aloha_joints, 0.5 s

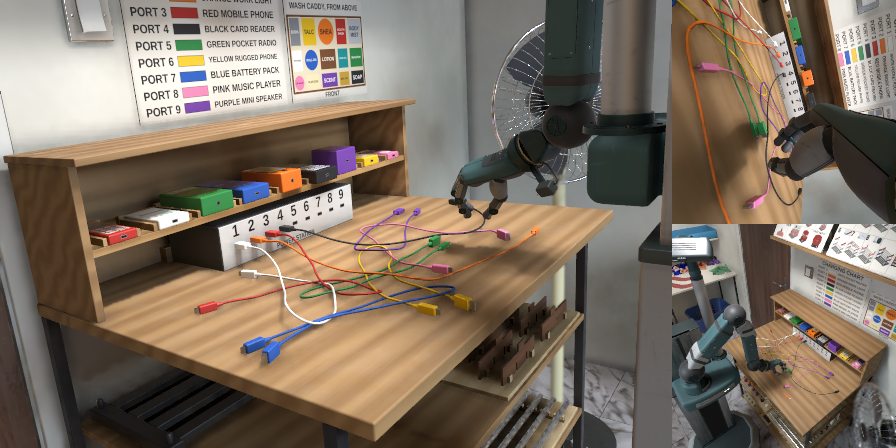R joints -78 40 138 -54 -35, 162 461 850, 41 31 -85, -27 94 21, 18, tips 15 31 124, 24 64 125, 7 64 125. Torso joints 645. Base. Camera -806 7 1117, 75 61 -25, 61 -79 -8
[-1.367, 0.700, 2.405, -0.949, -0.605, 0.19, 0.015, 0.031, 0.124, 0.024, 0.064, 0.125, 0.007, 0.064, 0.125, 0.645, 0.000, 0.000, 0.000]

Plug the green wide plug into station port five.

[-1.337, 0.614, 2.248, -0.426, -0.013, 0.20, 0.015, 0.029, 0.124, 0.024, 0.063, 0.125, 0.007, 0.064, 0.125, 0.645, 0.000, 0.000, 0.000]
